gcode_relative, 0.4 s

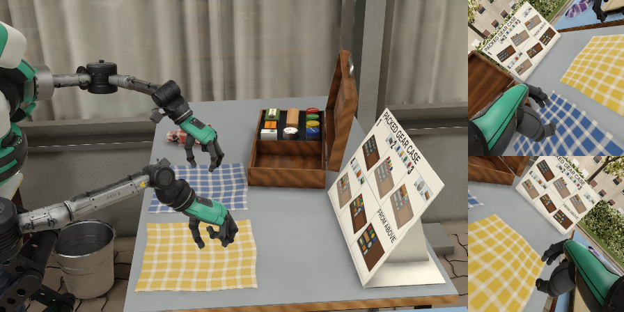R 609 -265 930, 2 1 -100, 99 15 2, 37, tips 15 21 124, 24 72 125, 6 73 125, -10 40 66, -22 39 60. L 589 84 942, -1 0 -100, -92 39 1, 40, tips 15 -21 124, 24 -75 125, 6 -76 125, -10 -40 65, -21 -39 59. Base. Camera 621 -1340 1702, 4 89 -46, 100 -6 -3

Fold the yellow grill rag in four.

T1 G91 G1 X27.9 Y-9.7 Z-17.5 A0.1 B0.5 C0.1 S36.1
T2 G91 G1 X36.8 Y-56.9 Z-17.8 A0.0 B0.0 C6.6 S35.5
T2 M100 (thumb) 0.0 -3.0 -0.1
T2 M100 (index) 0.0 1.9 -0.1
T2 M100 (middle) 0.0 1.1 -0.1
T2 M100 (ring) 0.0 -0.1 0.8
T2 M100 (little) 0.2 0.0 -0.1
